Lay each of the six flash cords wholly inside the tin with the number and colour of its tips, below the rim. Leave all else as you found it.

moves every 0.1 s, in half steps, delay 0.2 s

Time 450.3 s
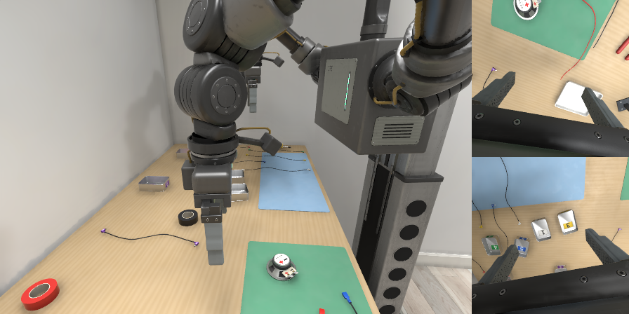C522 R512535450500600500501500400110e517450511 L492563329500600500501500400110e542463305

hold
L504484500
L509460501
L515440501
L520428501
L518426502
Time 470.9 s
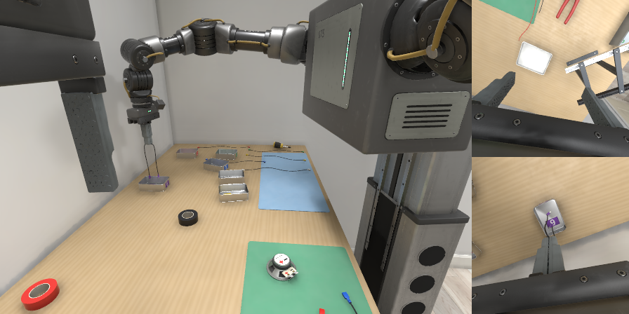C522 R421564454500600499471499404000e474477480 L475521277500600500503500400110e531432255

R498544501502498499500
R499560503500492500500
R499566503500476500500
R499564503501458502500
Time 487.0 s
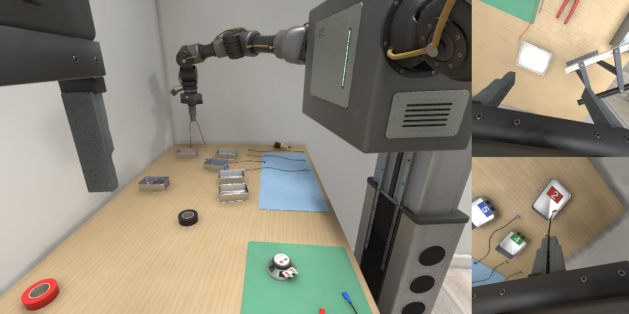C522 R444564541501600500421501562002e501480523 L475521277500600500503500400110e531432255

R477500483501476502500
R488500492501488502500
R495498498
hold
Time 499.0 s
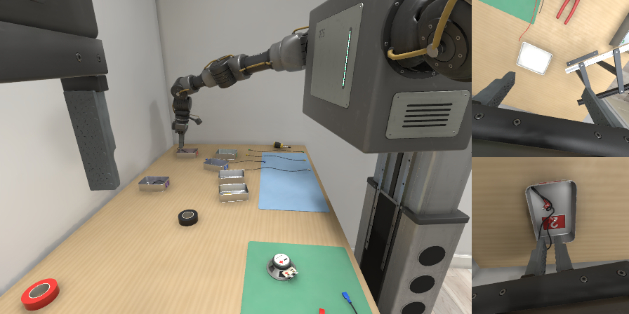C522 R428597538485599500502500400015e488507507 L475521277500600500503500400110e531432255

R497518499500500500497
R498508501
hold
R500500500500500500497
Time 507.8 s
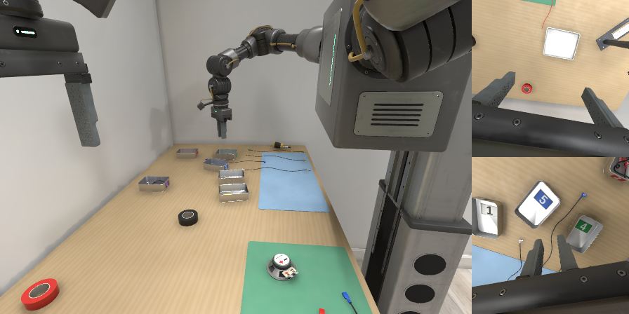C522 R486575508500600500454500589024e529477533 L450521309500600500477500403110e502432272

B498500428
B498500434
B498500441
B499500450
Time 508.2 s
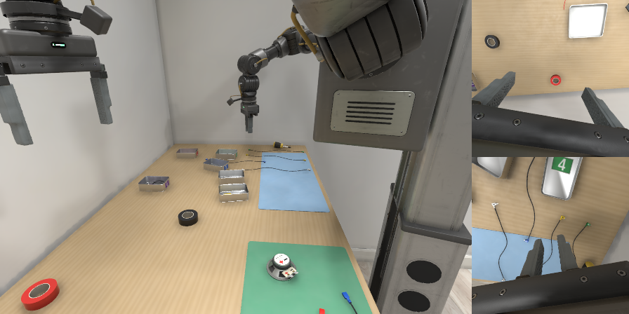C522 R517575527500600499474501597024e565477542 L437521341500600500456500410110e479432293

B499500460
R497500499 L499500498 B499500473
B500500486
R497498497 L500500494
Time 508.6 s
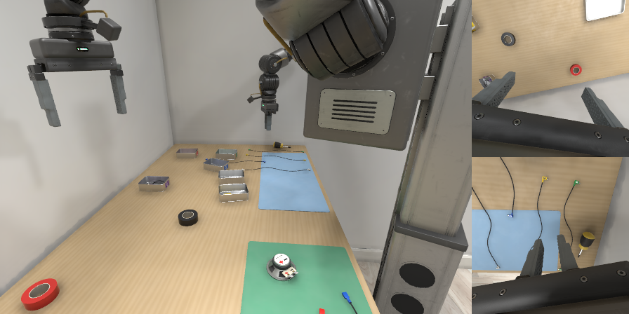C522 R538575535500600499489501599024e590477543 L433521362500600500443500418110e466432310

hold
hold
hold
hold
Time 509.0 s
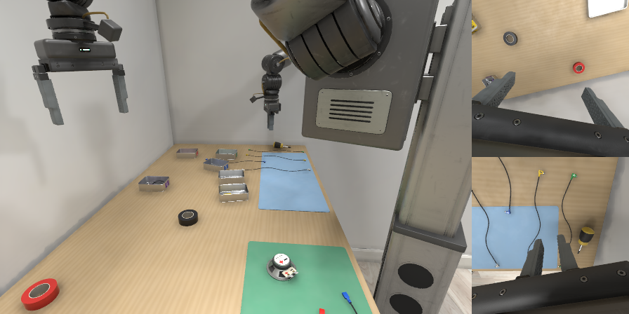C522 R540575535500600500490500599024e593477542 L432521364500600500442500418110e464432313

R505510509500498500497
R511524517500494500500
R523544532500490500500
R529562545500486500497
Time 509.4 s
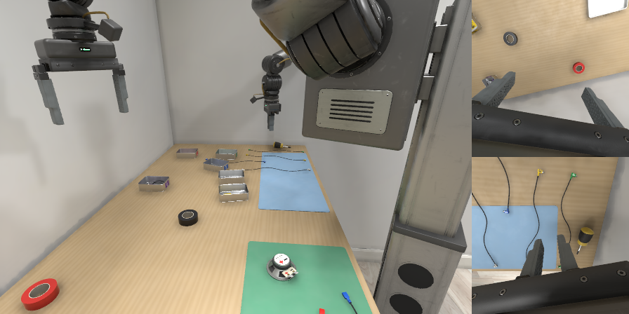C522 R540576536500600500489501599022e593478542 L432521364500600500442500418110e464432313

R533576548500486500500e522556507
R529580543501488502500
R521568528503492501500
R509548514503494501500
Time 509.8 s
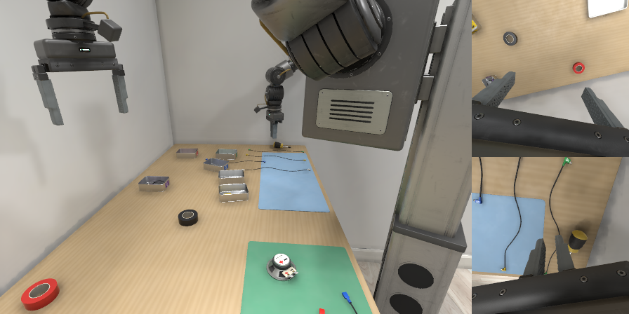C522 R545588544501600499480501598018e597486544 L432521363500600500442500418110e464432313

R504526505
hold
R500500500
hold
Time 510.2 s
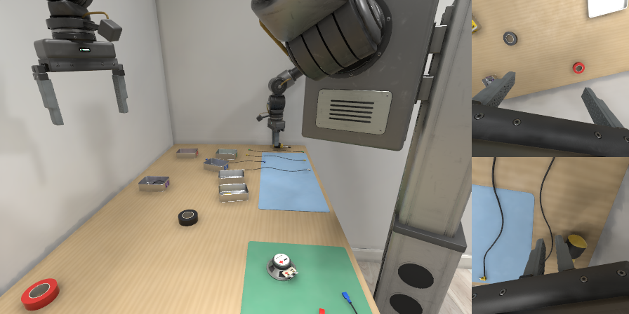C522 R548600548500600500475500597018e597493544 L432521364500600500442500418110e465432313

R500502500
R497514499
R497528499
R497532499
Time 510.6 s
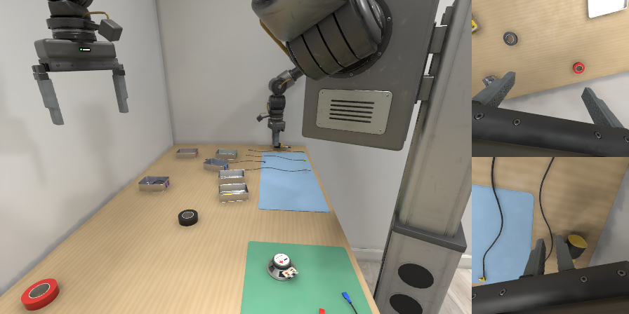C522 R548600548500600500475500597018e597493544 L432521364500600500442500418110e465432313

R500526500
R500518500e497520499
R500510500e502518499
Re506512500
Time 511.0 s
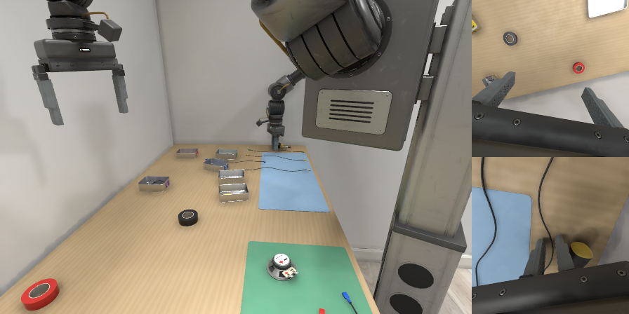C522 R548606548500600500475500597018e595497543 L432521364500600500442500418110e465432313

R500500500500500500500
hold
R500500500500500500497
hold
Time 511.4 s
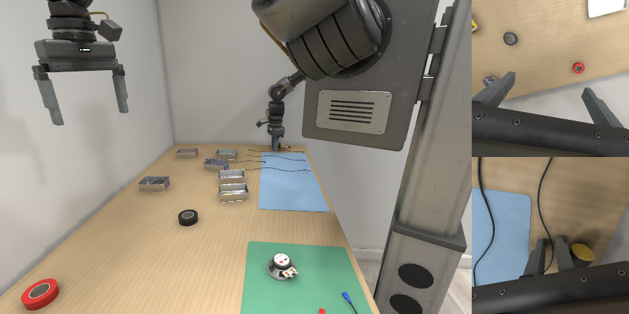C522 R548607548500600500475500597018e596500543 L432521364500600500442500418110e465432313

hold
R500500500500500500497
hold
R500500500500500500497
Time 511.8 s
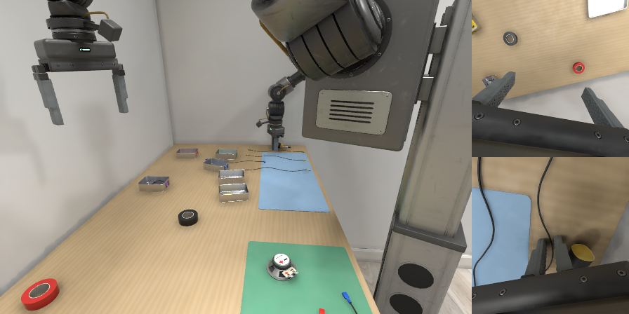C522 R548607548500600500475500597012e596500543 L432521364500600500442500418110e465432313

hold
R500500500500500500497
hold
hold
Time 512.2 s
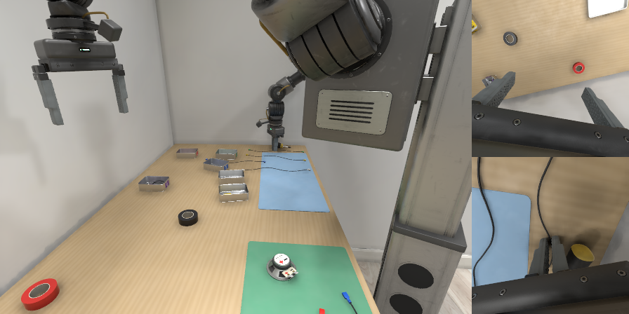C522 R548607548500600500475500597002e596500543 L432521364500600500442500418110e465432313

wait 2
R499492498
R499482498
R497470499
R496456500
R492440496
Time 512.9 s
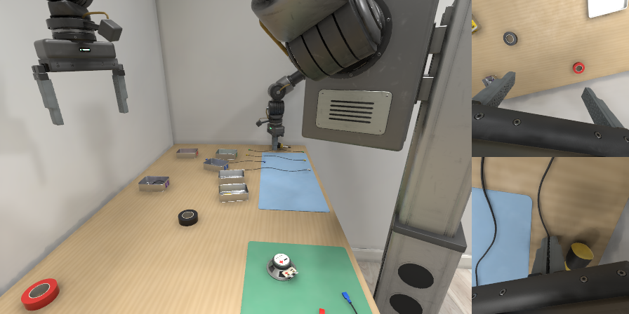C522 R548606548500600500475500597002e596499543 L432521364500600500442500418110e465432313

R489428498500498500500
R488422496500494500500
R488418496499492498500
R488422496499490498500
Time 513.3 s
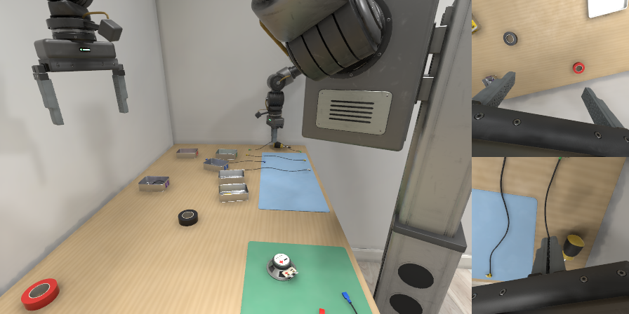C522 R546595548500600500475500597002e598492544 L432521364500600500442500418110e465432313

R486428497500488500500e497452497
R481436494500484500500e492458496
R476442492499480498500e483466496
R461454487497476499500e467472493
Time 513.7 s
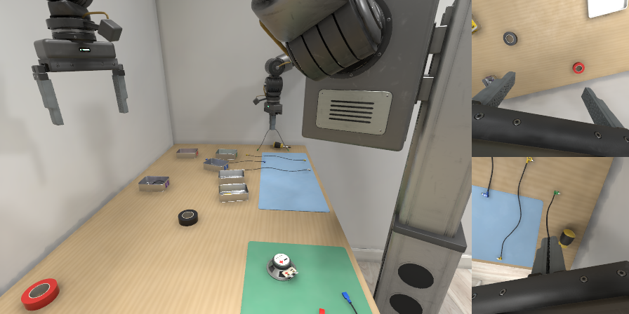C522 R543577547500600500468500595002e599482544 L432521364500600500442500418110e465432313

R445464484500472500500
R430474479500468500500
R418482475500462500500
R406492471500458500500
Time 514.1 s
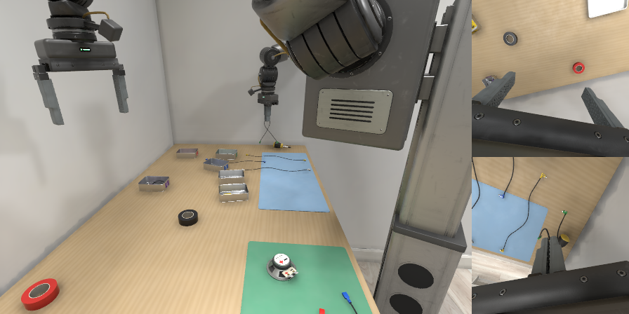C522 R535566544500600500452500587002e592476542 L433521364500600500442500418110e464432313

R396498468500458500500
R393500465500456500500
R394498467500456500500
R403498470500462500500
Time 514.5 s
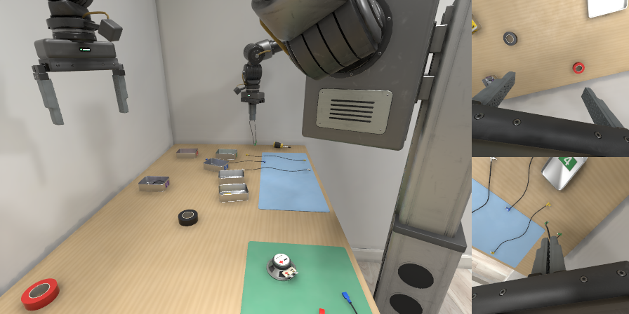C522 R515564538500600500428500569002e573474536 L432521364500600500442500418110e464432313

R417500473501466502500
R435500480501472502500
R450500487501478502500
R467500491501486502500
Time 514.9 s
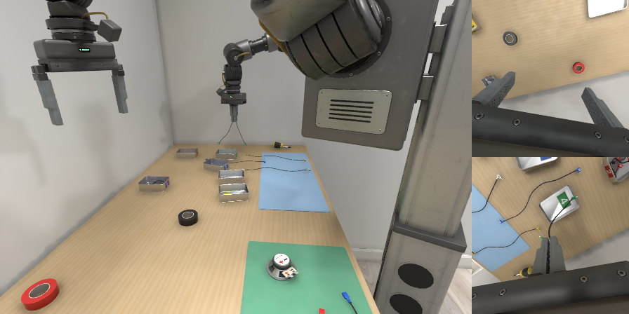C522 R494564531500600499411501545002e552474524 L432521363500600500442500418110e464432313

R481500494500492500500
hold
hold
hold
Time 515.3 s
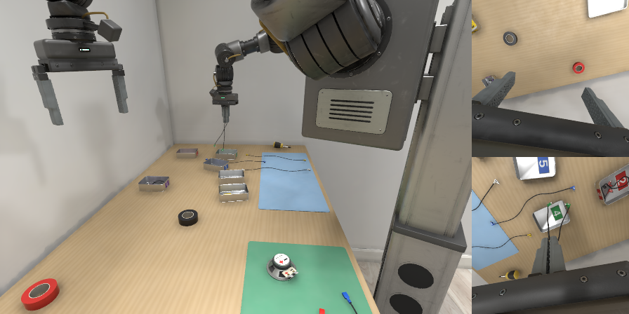C522 R486564529500600499406500534002e544475518 L432521364500600500442500418110e464432313

hold
hold
hold
R501498502
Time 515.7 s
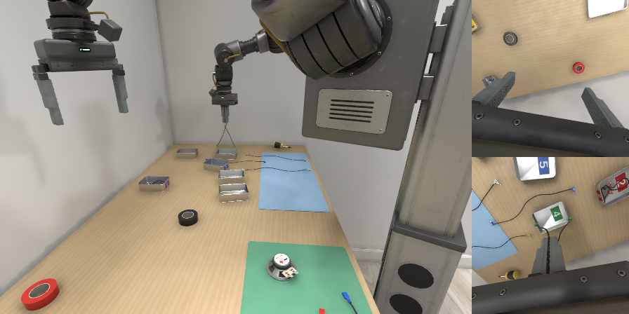C522 R486564529500600499406500534002e544475518 L432521364500600500442500418110e464432313

hold
hold
R502500499
hold
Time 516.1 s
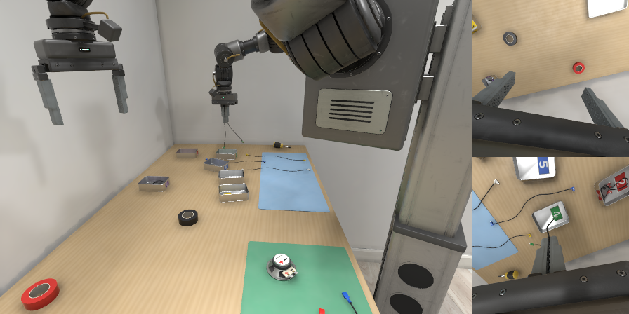C522 R486564529500600499406500534002e544475518 L432521364500600500442500418110e464432313

hold
R500500500
hold
hold
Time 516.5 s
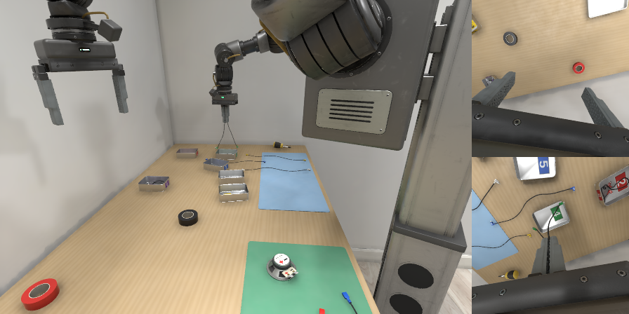C522 R486564529500600499406500534002e544475518 L432521364500600500442500418110e464432313

hold
hold
hold
hold
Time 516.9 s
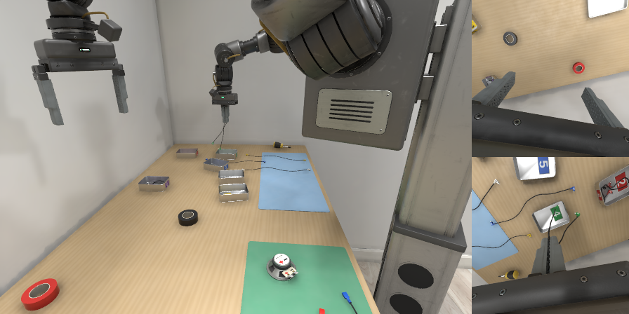C522 R486564529500600499406500534002e544475518 L432521364500600500442500418110e464432313

hold
hold
hold
hold
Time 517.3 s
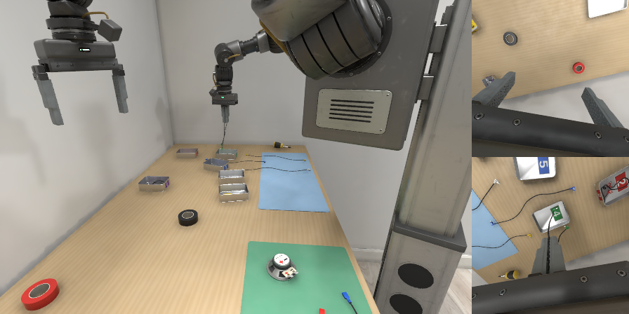C522 R486564529500600499406500534002e544475518 L432521364500600500442500418110e464432313

hold
hold
hold
hold
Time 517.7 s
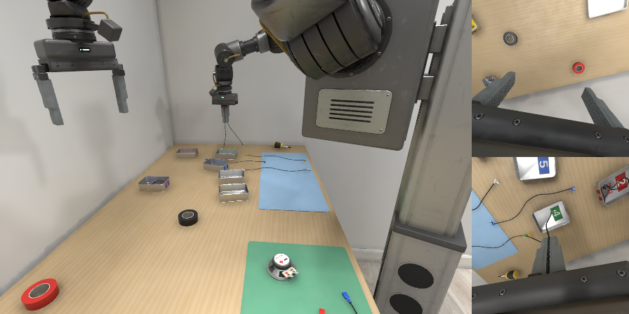C522 R486564529500600499406500534002e544475518 L432521364500600500442500418110e464432313

hold
hold
hold
hold
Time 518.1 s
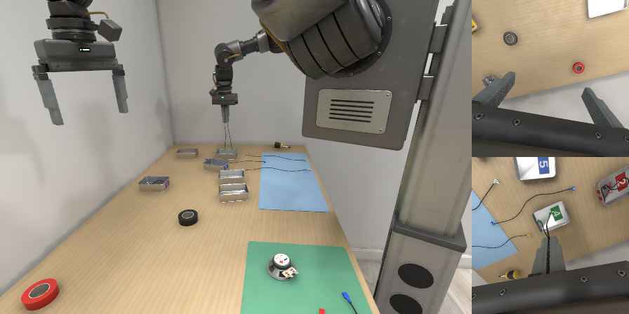C522 R486564529500600499406500534002e544475518 L432521364500600500442500418110e464432313

hold
hold
hold
hold
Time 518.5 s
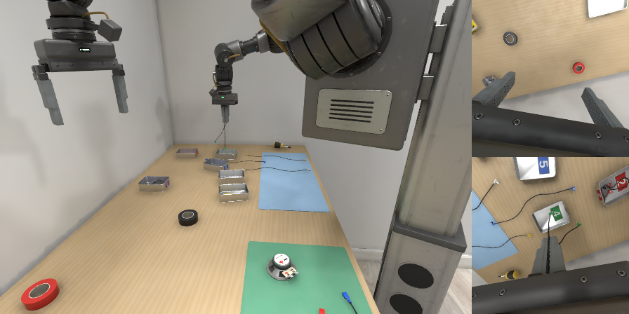C522 R486564529500600499406500534002e544475518 L432521364500600500442500418110e464432313

hold
hold
hold
hold
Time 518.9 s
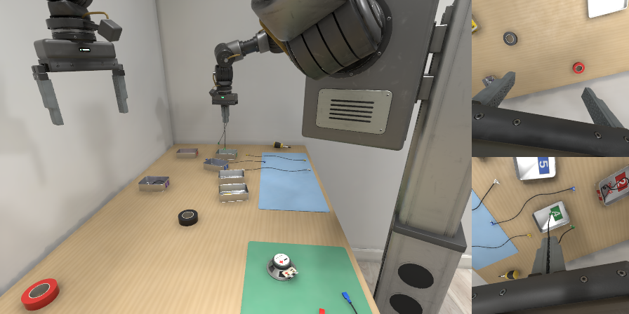C522 R486564529500600499406500534002e544475518 L432521364500600500442500418110e464432313

hold
hold
hold
hold
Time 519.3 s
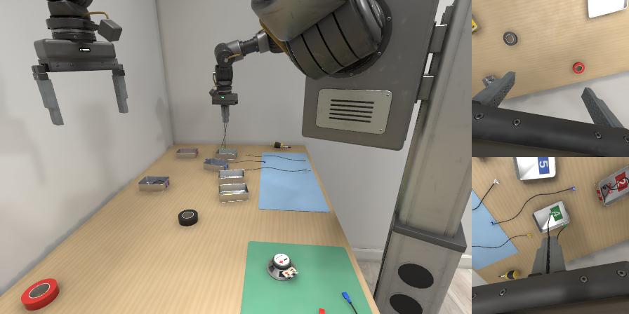C522 R486564529500600499406500534002e544475518 L432521364500600500442500418110e464432313

hold
hold
hold
hold
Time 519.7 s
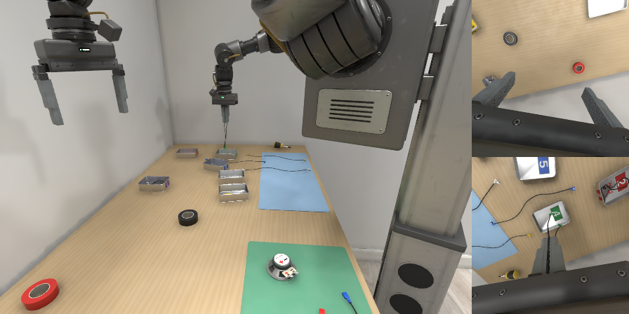C522 R486564529500600499406500534002e544475518 L432521364500600500442500418110e464432313

hold
hold
hold
hold
